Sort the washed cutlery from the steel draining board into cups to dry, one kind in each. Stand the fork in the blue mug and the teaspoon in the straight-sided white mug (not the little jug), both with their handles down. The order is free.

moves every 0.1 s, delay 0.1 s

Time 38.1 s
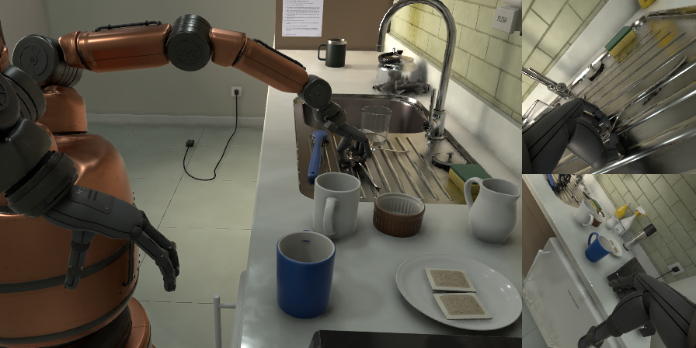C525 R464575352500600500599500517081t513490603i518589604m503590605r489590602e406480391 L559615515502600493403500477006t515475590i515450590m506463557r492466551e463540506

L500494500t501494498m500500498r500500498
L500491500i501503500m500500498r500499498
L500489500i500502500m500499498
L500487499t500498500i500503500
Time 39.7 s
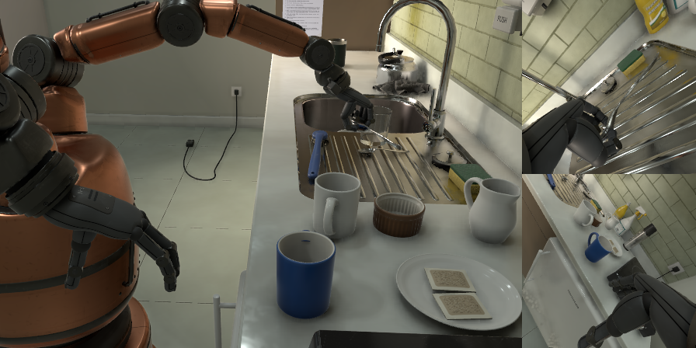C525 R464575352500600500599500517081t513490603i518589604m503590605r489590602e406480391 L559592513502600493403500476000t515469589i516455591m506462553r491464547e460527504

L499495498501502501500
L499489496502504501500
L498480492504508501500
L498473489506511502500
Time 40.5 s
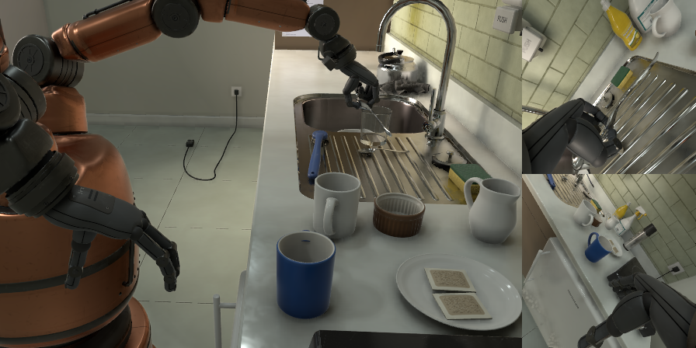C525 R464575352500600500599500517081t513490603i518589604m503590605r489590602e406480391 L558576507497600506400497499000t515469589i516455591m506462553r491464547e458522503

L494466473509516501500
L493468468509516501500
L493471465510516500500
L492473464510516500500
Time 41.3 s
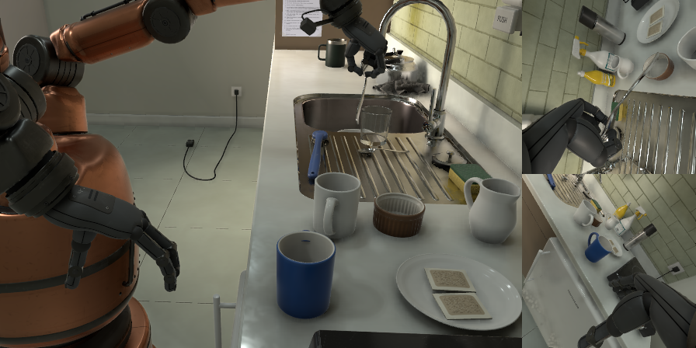C525 R464575352500600500599500517081t513490603i518589604m503590605r489590602e406480391 L552550477507593536412489546000t515469589i516455591m506462553r491464547e457523492

L489493455509516497500
L489495456508516496500
L489497457508516496500
L488495456508516495500
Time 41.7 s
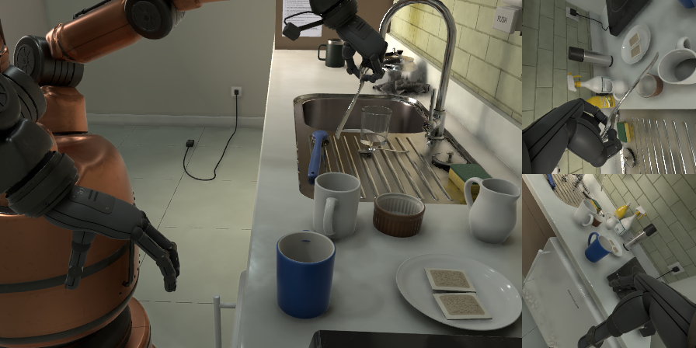C525 R464575352500600500599500517081t513490603i518589604m503590605r489590602e406480391 L548548458522587545425486564000t515469589i516455591m506462553r491464547e452520482

L489496456508516495500
L489497456507516494500
L489497457507516494500
L489496458507515493500
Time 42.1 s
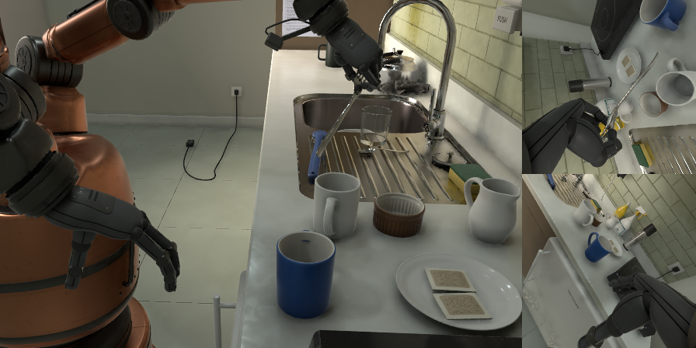C525 R464575352500600500599500517081t513490603i518589604m503590605r489590602e406480391 L543546439540579547441483579000t515469589i516455591m506462553r491464547e447519473

L489499458506515493500
L489500459506516493500
L490500460505516492500
L490502461505516492500
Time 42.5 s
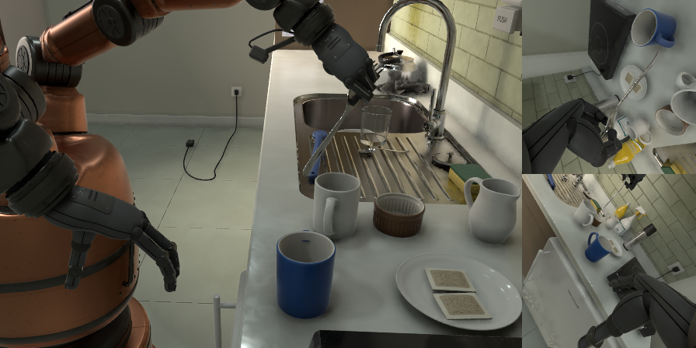C525 R464575352500600500599500517081t513490603i518589604m503590605r489590602e406480391 L539545420559569543459480589000t515469589i516455591m506462553r491464547e443520466

L490503463504516492500
L490502464504516492500
L490502465503516491500
L491503467503516491500
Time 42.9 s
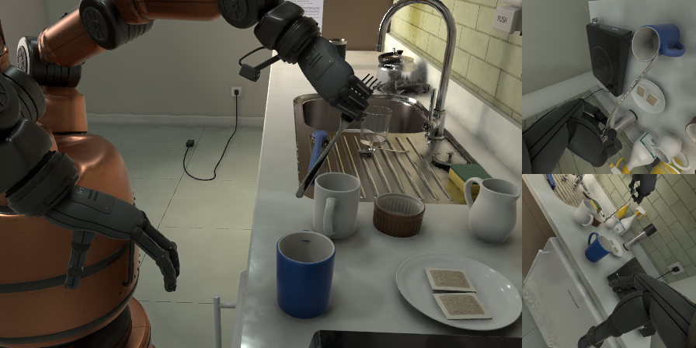C525 R464575352500600500599500517081t513490603i518589604m503590605r489590602e406480391 L535546403576558530479477595000t515469589i516455591m506462553r491464547e439521461

L492502469502516491500e493501492
L493502471501516491500e494502493
L493502474501514491500e497502496
L494502478501512492500
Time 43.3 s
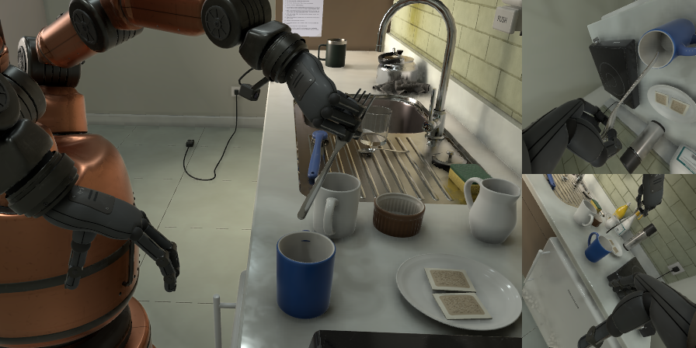C525 R464575351500600500599500517081t513490603i518589604m503590605r489590602e406479391 L533547389588546512499476597000t515469589i516455591m506462553r491464547e436522457

L496500484501509495500
L498501490501506497500
L499500496
hold
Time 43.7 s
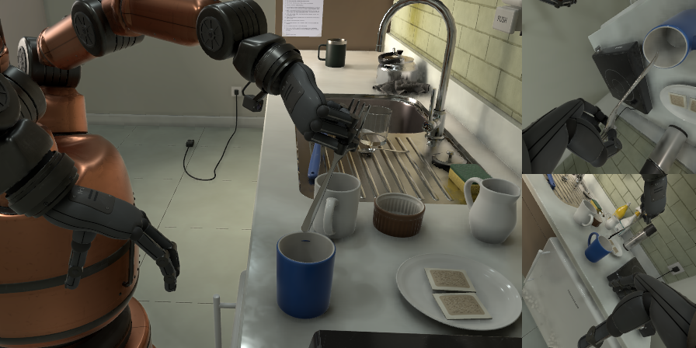C525 R464575352500600500599500517081t513490603i518589604m503590605r489590602e406480391 L531547383592539502509474596000t515469589i516455591m506462553r491464547e436524457

hold
hold
L500503500
L501507499
L500514498
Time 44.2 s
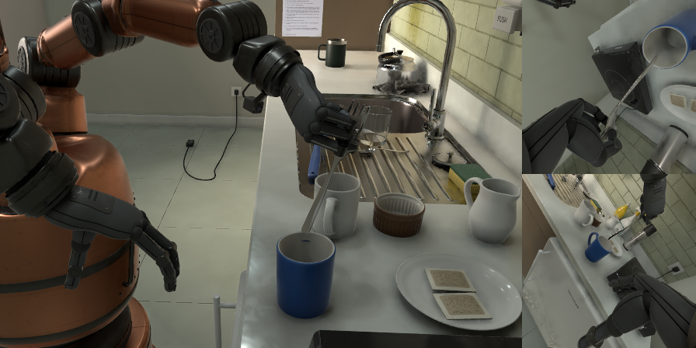C525 R464575352500600500599500517081t513490603i518589604m503590605r489590602e406480391 L531548383592539502509474596000t515469589i516455591m506462553r491464547e436524457

L499521498
L497526499
L495529499
L495529499
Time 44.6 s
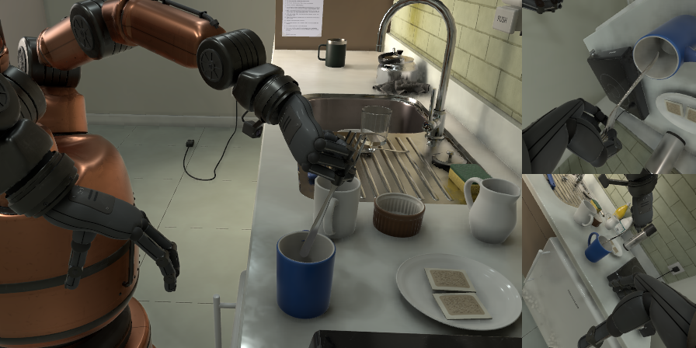C525 R464575352500600500599500517081t513490603i518589604m503590605r489590602e406480391 L531558382592539503508474596000t515469589i516455591m506462553r491464547e436525456

L495528499
L496524499
L497520500
L498514500t501495498
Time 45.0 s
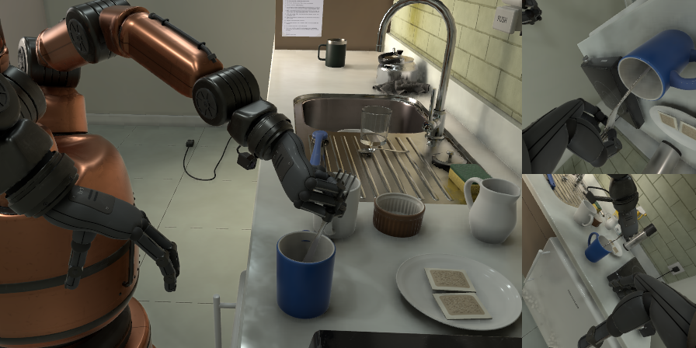C525 R464575352500600500599500517081t513490603i518589604m503590605r489590602e406480391 L529570381592539502509474596000t515469589i516455591m506462553r491464547e434526454

L498509500
L499505500
L499503500i501503499
Lt500497498
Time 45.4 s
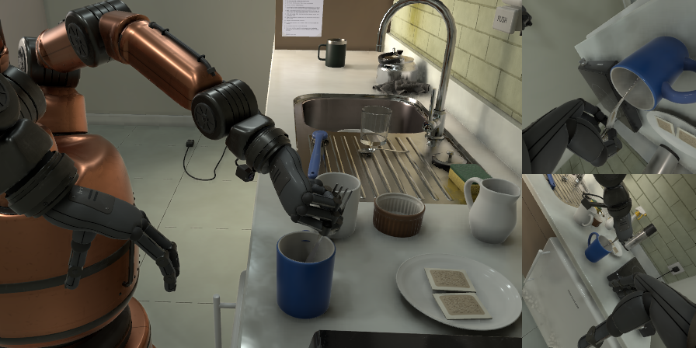C525 R464575352500600500599500517081t513490603i518589604m503590605r489590602e406480391 L528573381592539502509474596000t516468589i516455591m506462553r491464547e434528453

Lm500500501r500500501
L500500500i500503499
hold
Lt500497499i500502499
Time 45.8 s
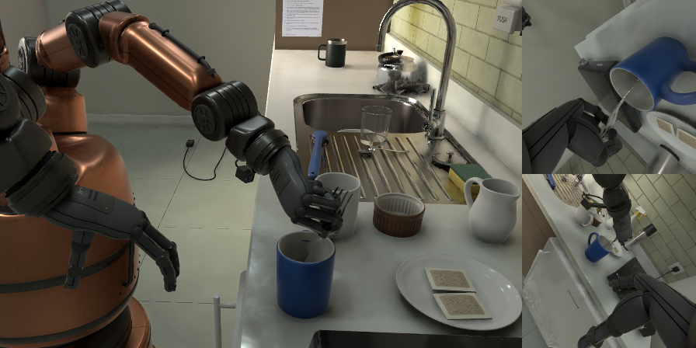C525 R464575352500600500599500517081t513490603i518589604m503590605r489590602e406480391 L528574381592539502509474596000t516469590i516455592m506462553r491464548e434528453

Lt500499500i500501500
Lt500501500i500499500
Lt500503500i500497500
Lt500505501i500494500
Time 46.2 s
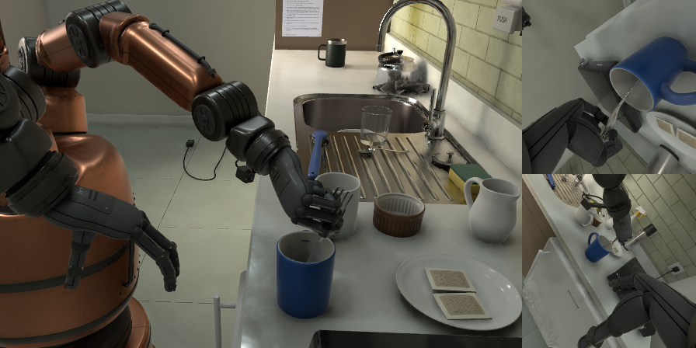C525 R464575352500600500599500517081t513490603i518589604m503590605r489590602e406480391 L528574381592539502509474596000t516470590i516454592m506462554r491464548e434528453

Lt499509500i499489500m500501504r500501503
Lt499506501i499492500m500500505r500501504
Lt499503500m500500505r500501505
Lm500500504r500501504
